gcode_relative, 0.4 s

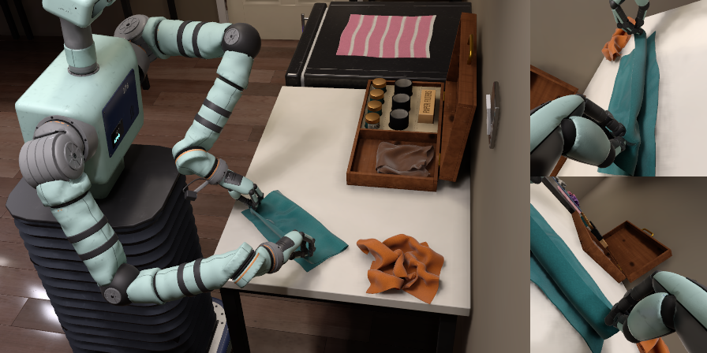R 540 -154 35, 33 37 -87, 48 73 49, 0, tips 10 46 99, 16 39 102, 4 48 105. L 382 -5 34, 16 19 -97, -99 4 -15, 0, tips 11 -45 99, 17 -47 105, 2 -45 104. Base. Camera 773 -1150 1087, -23 75 -62, 97 21 -10

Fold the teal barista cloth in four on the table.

T1 G91 G1 X-8.1 Y-7.4 Z-11.9 A4.5 B-4.5 C-0.2 S0.0
T2 G91 G1 X-8.0 Y-7.9 Z-11.9 A0.0 B0.2 C-1.7 S0.0
